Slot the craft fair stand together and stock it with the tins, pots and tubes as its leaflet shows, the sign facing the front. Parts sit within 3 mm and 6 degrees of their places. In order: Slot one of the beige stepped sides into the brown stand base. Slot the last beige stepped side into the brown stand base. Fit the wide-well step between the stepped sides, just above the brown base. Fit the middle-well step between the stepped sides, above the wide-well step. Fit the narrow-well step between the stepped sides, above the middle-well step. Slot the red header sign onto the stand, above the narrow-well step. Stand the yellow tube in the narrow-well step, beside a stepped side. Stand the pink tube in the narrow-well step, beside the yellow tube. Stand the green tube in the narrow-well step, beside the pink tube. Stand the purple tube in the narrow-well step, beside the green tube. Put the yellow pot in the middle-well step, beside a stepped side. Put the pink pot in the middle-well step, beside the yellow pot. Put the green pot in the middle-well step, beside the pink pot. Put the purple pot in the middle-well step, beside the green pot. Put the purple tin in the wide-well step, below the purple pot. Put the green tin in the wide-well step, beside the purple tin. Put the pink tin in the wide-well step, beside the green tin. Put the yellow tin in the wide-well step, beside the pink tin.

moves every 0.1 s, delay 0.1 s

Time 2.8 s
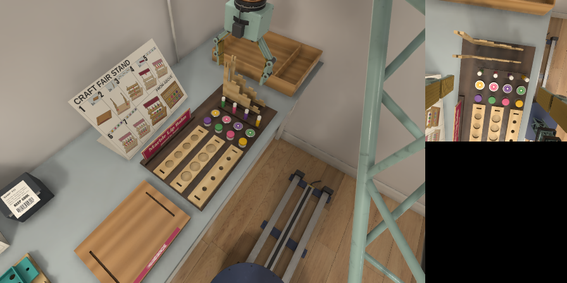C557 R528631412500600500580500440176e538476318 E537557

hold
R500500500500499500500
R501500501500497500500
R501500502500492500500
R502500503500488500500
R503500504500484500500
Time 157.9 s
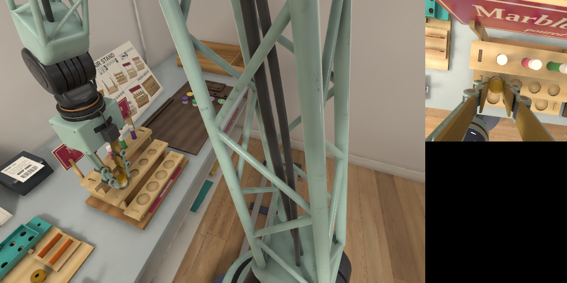C544 R431627343500600500538500593031e490449303 E462544

hold
R500503500
R500507500
R499509500
R499507500
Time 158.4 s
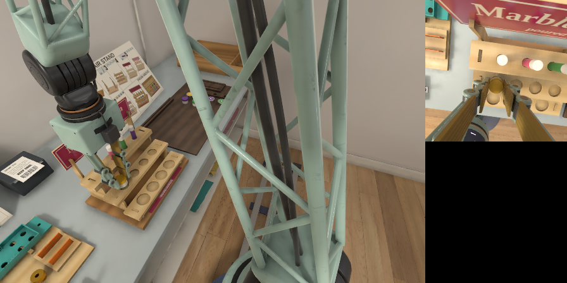C544 R431628343500600500538500593031e489449303 E462544

R500507500
R500507500
hold
R499503500
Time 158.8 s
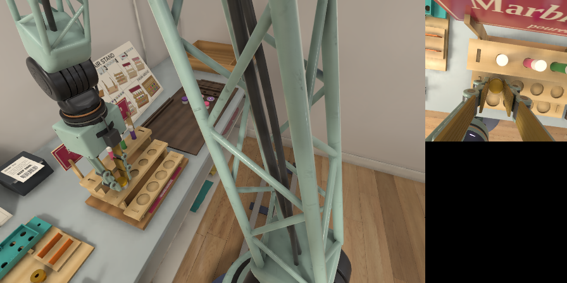C544 R431631343500600500538500593031e487450305 E462544

hold
hold
R499501500500501500510
R499501500500501500507
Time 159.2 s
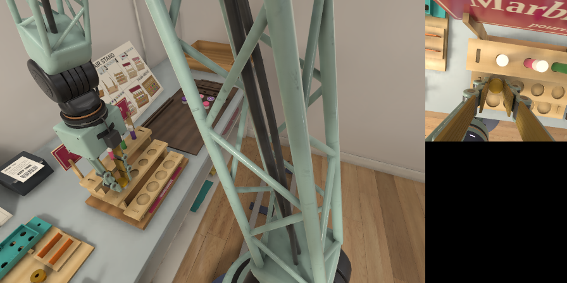C544 R431632343500600500538500593031e486450305 E462544

hold
R500501500
R500496500
R500490500
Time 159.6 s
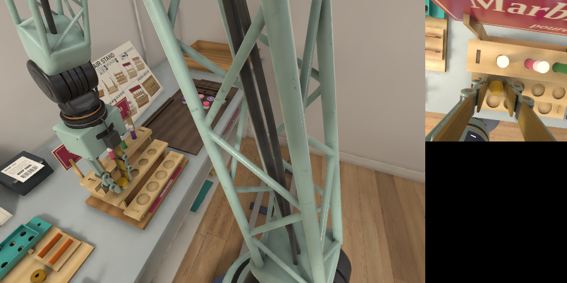C544 R431632343500600500538500592039e486450305 E462544

R504483506
R509479518
R515480533
R520486544
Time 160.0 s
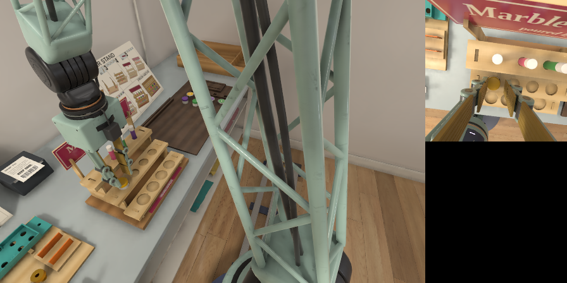C544 R432626347500600500538500592039e491448304 E462544

R523493550
R524497553501500499500
R525499553
R525501553
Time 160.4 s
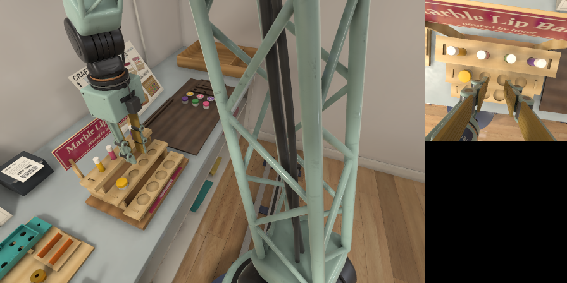C544 R441621366499600498538502592039e497449311 E462544

R525502553502500498503
R525503552
R525504553
R525504553503500499500
